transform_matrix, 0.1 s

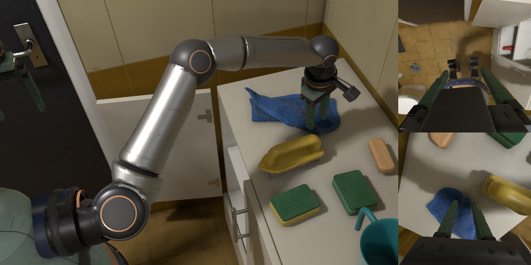R 276 -708 905, 6 -8 -100, -43 90 -10, 34. L 346 -37 1084, 0 0 -100, 0 -100 0, 80. Camera -378 -351 1686, 67 -6 -74, -21 -97 -11
right matrix: -0.901 -0.430 0.063 0.276 -0.434 0.898 -0.076 -0.708 -0.024 -0.096 -0.995 0.905; gripper: 0.034
left matrix: 1.000 0.002 -0.001 0.346 0.002 -1.000 -0.001 -0.037 -0.001 0.001 -1.000 1.084; gripper: 0.080

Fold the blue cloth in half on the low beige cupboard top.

right matrix: -0.887 -0.457 0.069 0.273 -0.462 0.881 -0.104 -0.708 -0.013 -0.124 -0.992 0.886
left matrix: 1.000 0.002 -0.001 0.346 0.002 -1.000 -0.002 -0.037 -0.001 0.002 -1.000 1.084
